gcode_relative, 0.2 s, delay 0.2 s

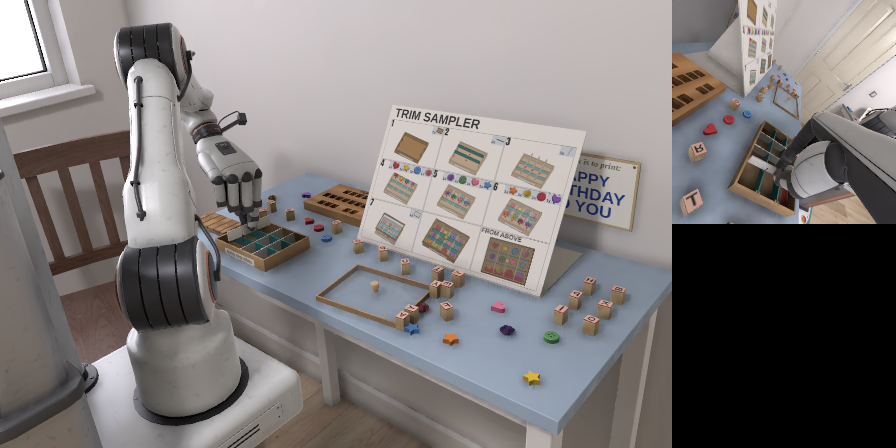R 440 326 57, -9 -9 -99, -11 -99 10, 0, tips 22 57 176, 24 76 178, 9 64 89, -14 60 80, -31 59 73. Base. Camera -289 -693 623, 63 64 -43, 68 -73 -8

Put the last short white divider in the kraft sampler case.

G91 G1 X0.2 Y0.3 Z-2.4 A0.1 B-1.6 C0.0 S0.0
